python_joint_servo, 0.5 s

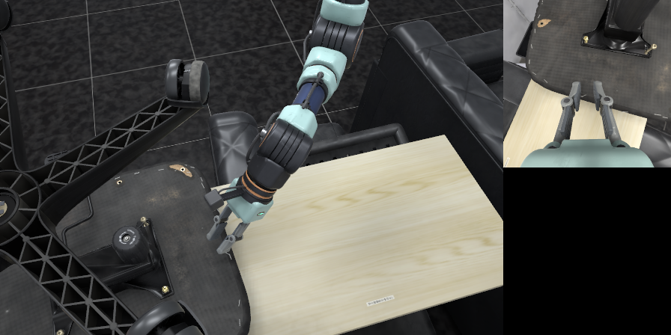R joints -67 8 91 -20 -67 -147, 269 447 141, 49 37 -79, 60 -80 0, 22. Torso joints 375. Base. Camera 213 749 852, 0 -55 -84, -100 1 0
arm.servo_j([-1.167, 0.146, 1.588, -0.344, -1.166, -2.570])
arm.gripper.move(0.022)
torso.move(0.375)
base.move(0.000, 0.000, 0.000)

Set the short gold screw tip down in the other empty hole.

finish()
